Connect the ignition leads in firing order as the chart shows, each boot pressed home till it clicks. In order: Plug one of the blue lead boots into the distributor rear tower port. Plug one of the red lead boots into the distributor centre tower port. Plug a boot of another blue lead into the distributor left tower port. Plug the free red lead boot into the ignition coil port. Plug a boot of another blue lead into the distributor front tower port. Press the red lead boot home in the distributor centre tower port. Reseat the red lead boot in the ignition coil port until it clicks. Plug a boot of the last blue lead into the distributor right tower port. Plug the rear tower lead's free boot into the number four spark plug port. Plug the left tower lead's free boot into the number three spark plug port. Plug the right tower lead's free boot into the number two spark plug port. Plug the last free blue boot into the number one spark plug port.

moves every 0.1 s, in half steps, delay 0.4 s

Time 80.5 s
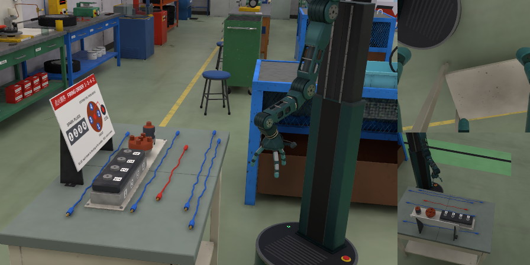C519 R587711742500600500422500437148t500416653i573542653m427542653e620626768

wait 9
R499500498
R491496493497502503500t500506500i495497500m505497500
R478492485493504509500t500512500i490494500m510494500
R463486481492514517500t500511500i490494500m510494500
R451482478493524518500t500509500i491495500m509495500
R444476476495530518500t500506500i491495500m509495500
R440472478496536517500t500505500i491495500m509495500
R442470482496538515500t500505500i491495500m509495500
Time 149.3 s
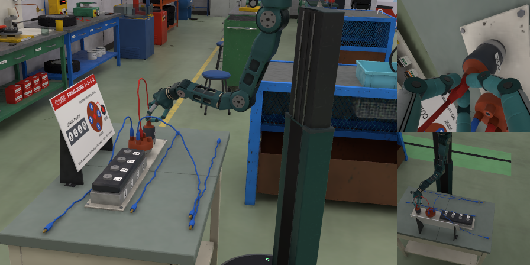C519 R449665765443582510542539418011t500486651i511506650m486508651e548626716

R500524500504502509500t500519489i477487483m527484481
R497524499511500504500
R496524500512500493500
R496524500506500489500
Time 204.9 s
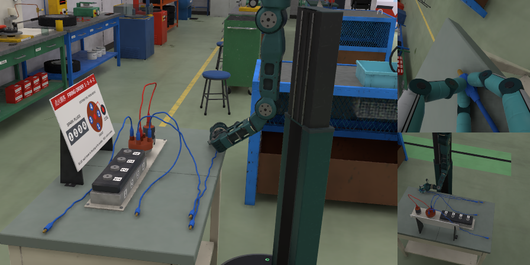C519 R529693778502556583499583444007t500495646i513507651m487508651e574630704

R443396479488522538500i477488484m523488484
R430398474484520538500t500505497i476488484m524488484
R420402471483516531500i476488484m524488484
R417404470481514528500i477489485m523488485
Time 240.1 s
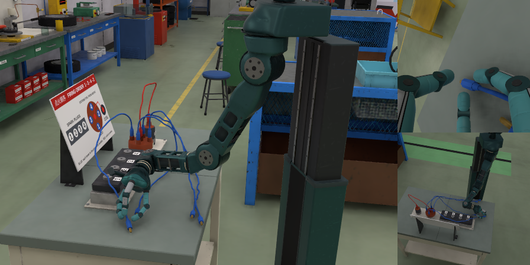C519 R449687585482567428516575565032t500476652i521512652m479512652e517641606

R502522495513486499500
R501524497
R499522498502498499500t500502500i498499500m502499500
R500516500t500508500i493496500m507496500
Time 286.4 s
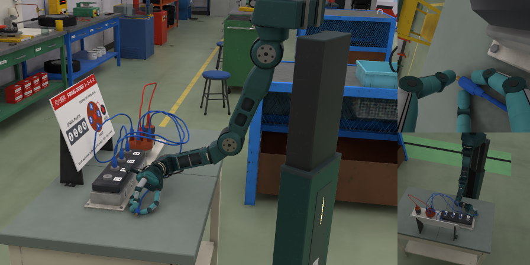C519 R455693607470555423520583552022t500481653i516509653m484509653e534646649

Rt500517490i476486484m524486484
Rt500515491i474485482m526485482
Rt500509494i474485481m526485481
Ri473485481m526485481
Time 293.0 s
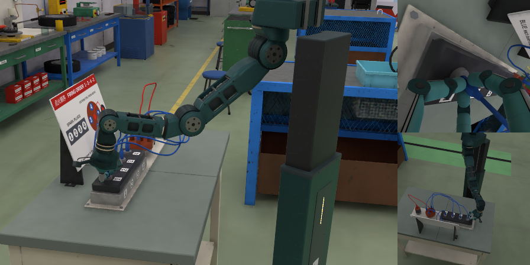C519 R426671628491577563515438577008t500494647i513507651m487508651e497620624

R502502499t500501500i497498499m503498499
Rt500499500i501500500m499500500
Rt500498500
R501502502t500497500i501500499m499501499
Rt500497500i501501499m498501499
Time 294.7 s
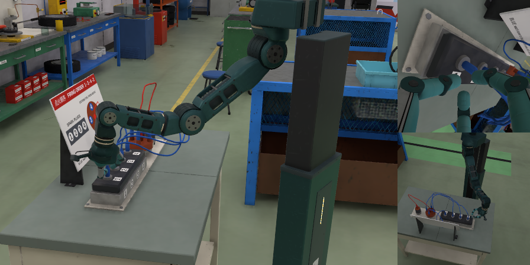C519 R429656615493575566521437574024t500483650i519511652m481511652e496614615

R505484491
hold
hold
hold
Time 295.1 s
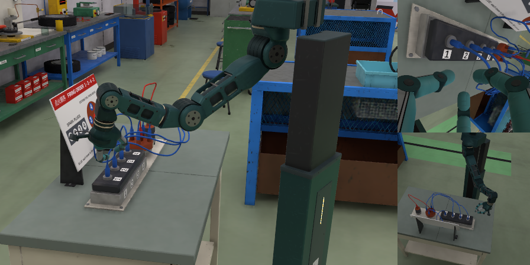C519 R433640609499572570535435568031t500477652i520512652m480512653e495609610

hold
hold
hold
hold
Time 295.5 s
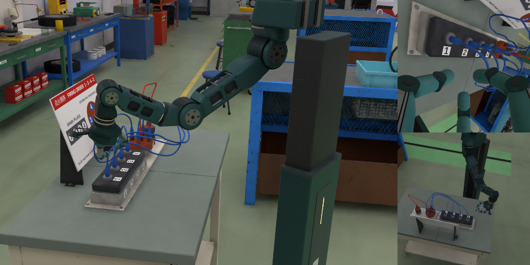C519 R434639609499572570535435567031t500476652i520512652m480512653e495609609

hold
hold
hold
hold
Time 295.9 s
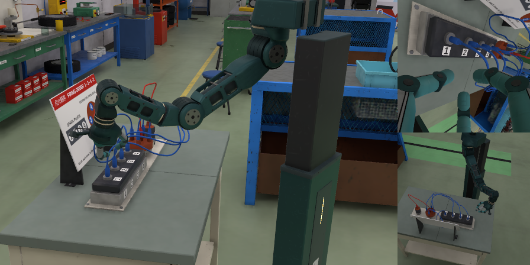C519 R434639609499572570535435567031t500476652i520512652m480512653e495609609

hold
hold
hold
hold
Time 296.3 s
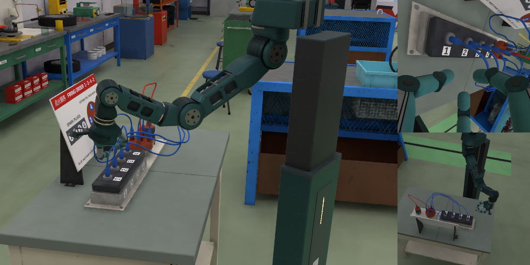C519 R434639609499572570535435567031t500476652i520512652m480512653e495609609

done
